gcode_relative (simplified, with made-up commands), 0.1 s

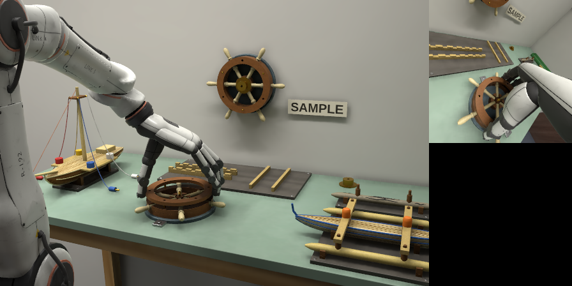R 531 -8 50, 0 1 -100, 58 -82 -1, 136, tips 20 -19 173, 30 154 174, 6 154 175, -17 148 173, -40 145 147. Base. Camera -350 -477 436, 89 38 -27, 38 -92 -3

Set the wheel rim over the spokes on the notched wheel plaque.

G91 G1 X0.0 Y-0.2 Z-1.6
